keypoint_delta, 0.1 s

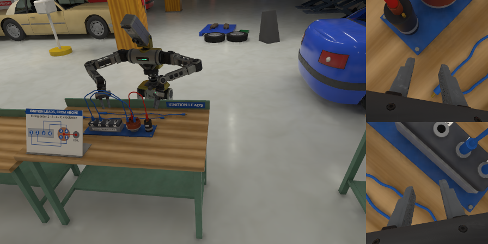R -645 877 1591, 17 88 -44, -69 -21 -69, 37. L -255 869 1544, -31 90 -31, -42 17 89, 38. Base. Camera 1013, -3 55 83, 100 6 0

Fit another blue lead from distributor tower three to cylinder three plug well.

R464507504481513528484509514 L484508504529512520524510509 B500500500
